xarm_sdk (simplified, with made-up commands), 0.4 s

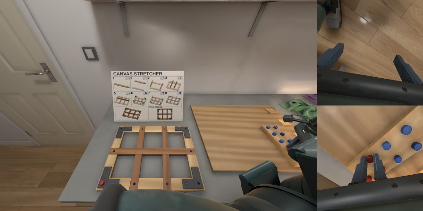R 150 -667 887, 0 -1 -100, 64 -77 0, 15. L 21 369 402, 1 -1 -100, -1 100 -1, 110. Base. Head -20 39. Camera 110 -29 1342, 73 -27 -63, -34 -94 0
right.set_servo_cartesian([150.5, -667.2, 887.3, 179.8, 0.2, 39.9])
right.set_gripper_position(112)
left.set_servo_cartesian([20.8, 369.2, 402.2, -179.6, 0.4, -179.4])
left.set_gripper_position(850)
base.move(0.0, 0.0, 0.0)
head.move(-20.0, 39.2)

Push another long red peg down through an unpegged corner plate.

right.set_servo_cartesian([150.9, -667.3, 894.2, 179.8, 0.2, 39.9])
right.set_gripper_position(3)
left.set_servo_cartesian([20.9, 369.1, 402.2, -179.6, 0.4, -179.4])
base.move(0.0, -0.1, 0.0)
head.move(-19.9, 39.3)
